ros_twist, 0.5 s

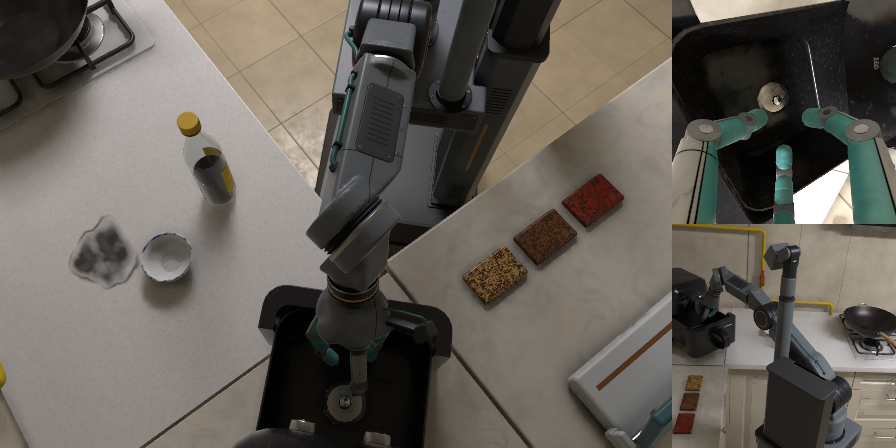R 59 757 181, -8 43 -90, 70 66 25, 41, tips 0 -28 147, 25 15 147, -25 15 147. Camera 59 868 954, 6 -37 -93, -99 -15 -1

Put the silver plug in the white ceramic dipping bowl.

twist: {linear: {x: 0.011, y: 0.036, z: -0.093}, angular: {x: 0.00, y: 0.00, z: 0.00}}
gripper: {position: 0.000}
thumb: {thumb_x: 0.000, thumb_y: 0.038, thumb_z: -0.017}
index: {index_x: -0.045, index_y: -0.025, index_z: -0.023}
middle: {middle_x: 0.045, middle_y: -0.025, middle_z: -0.023}
